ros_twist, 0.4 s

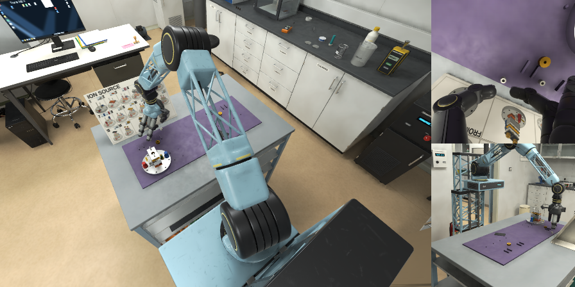R 843 -39 55, -1 0 -100, -40 92 0, 24, tips 0 -25 158, 30 125 157, 0 23 160, -30 124 157. Base. Camera 0 159 913, 49 -36 -80, -59 -81 0

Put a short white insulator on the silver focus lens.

twist: {linear: {x: 0.000, y: 0.003, z: -0.034}, angular: {x: 0.00, y: 0.00, z: 0.00}}
gripper: {position: 0.024}
thumb: {thumb_x: 0.000, thumb_y: 0.000, thumb_z: 0.000}
index: {index_x: 0.000, index_y: 0.000, index_z: 0.000}
middle: {middle_x: 0.000, middle_y: 0.000, middle_z: 0.000}
ring: {ring_x: 0.000, ring_y: 0.000, ring_z: 0.000}
cmd_vel: {linear: {x: 0.000, y: 0.000}, angular: {z: 0.000}}
